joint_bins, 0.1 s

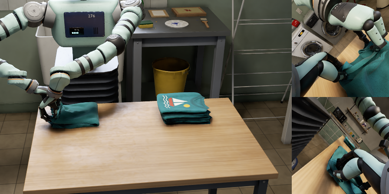R joints 45 69 -61 112 128 -45 -55, 387 -148 38, 1 27 -96, 1 96 27, 13, tips 13 27 104, 18 52 105, 4 52 105. L joints 89 1 -80 43 115 -70 -15, 497 -147 37, 0 27 -96, 1 96 27, 6, tips 13 -31 104, 17 -49 105, 3 -50 105. Torso joints 240. Base. Camera 2079 33 941, -88 12 -46, 12 99 2

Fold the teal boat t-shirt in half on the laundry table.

129 129 128 128 128 127 129 65 128 128 128 128 129 128 129 129 128 128 128 128 128 127 130 127 59 128 129 128 128 127 128 128 126 128 128 128 128 128
